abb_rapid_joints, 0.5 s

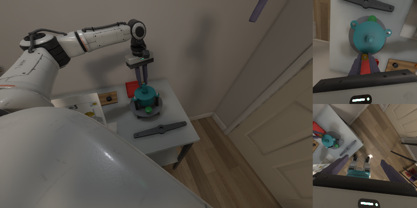R joints 147 -3 -124 45 153 -110 42, 439 -31 1335, 0 0 -100, 0 -100 0, 128. L joints 94 61 -90 87 92 -94 -84, 495 392 996, 0 0 -100, -94 33 0, 25. Torso joints 397. Base. Head 35 48. Camera 135 45 1364, 55 38 -74, 57 -82 0
T_ROB_R: MoveAbsJ [146.9,-3.0,-123.9,45.4,152.8,-110.1,42.0], vmax, fine, tool0;
T_ROB_R: g_MoveTo 128.0;
T_ROB_L: MoveAbsJ [94.5,61.3,-90.2,86.7,92.0,-93.8,-83.9], vmax, fine, tool0;
T_ROB_L: g_MoveTo 25.1;
Set_torso [396.7];
Set_base [0.0,0.0,0.0];
Set_head [34.9,48.0];

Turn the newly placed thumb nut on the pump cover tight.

T_ROB_R: MoveAbsJ [146.9,-3.1,-123.8,45.2,152.8,-110.3,41.9], vmax, fine, tool0;
T_ROB_L: MoveAbsJ [95.7,61.4,-91.6,86.7,92.6,-93.4,-104.3], vmax, fine, tool0;
T_ROB_L: g_MoveTo 13.9;
Set_torso [395.8];
